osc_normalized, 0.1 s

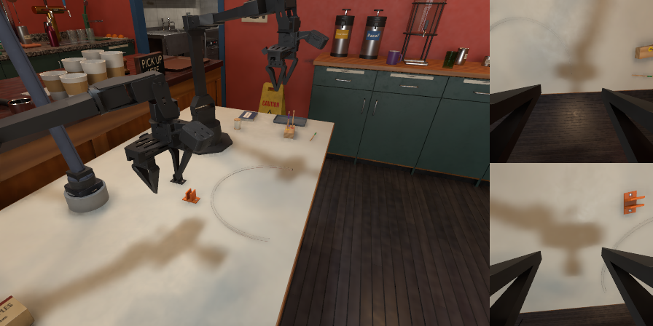R 290 16 151, 3 -5 -100, 2 100 -4, 66. L 384 414 285, 2 5 -100, -3 100 5, 66. Camera 658 -338 474, -40 77 -50, 88 47 1

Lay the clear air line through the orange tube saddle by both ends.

[0.000, 0.000, 0.000, 0.000, 0.000, 0.000, -0.84, 0.000, 0.000, 0.000, 0.000, 0.000, 0.000, -0.95]
